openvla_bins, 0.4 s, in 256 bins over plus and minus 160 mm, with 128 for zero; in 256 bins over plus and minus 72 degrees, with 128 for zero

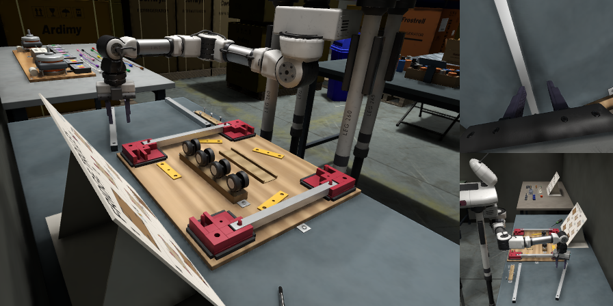R -360 -111 1015, -5 89 45, 94 -11 32, 42. Base. Camera 420, 5 -89 -45

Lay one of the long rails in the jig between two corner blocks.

95 126 170 128 128 128 98 128 128 128
